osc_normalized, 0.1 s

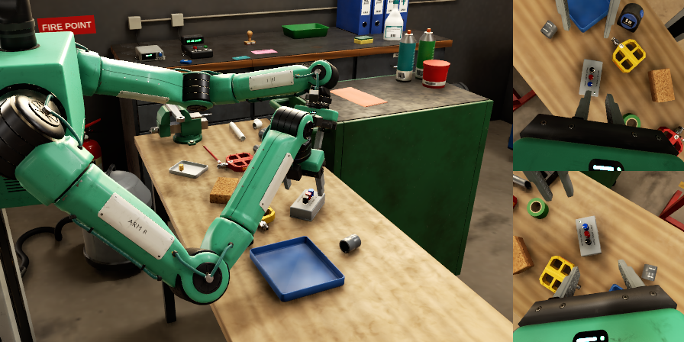R 647 -63 940, 27 33 -90, 77 -64 0, 74. L 705 77 964, -27 -31 -91, -76 65 0, 28. Base. Camera 264 -1144 1524, 21 88 -43, 97 -24 -1

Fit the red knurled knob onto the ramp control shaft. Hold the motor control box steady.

done
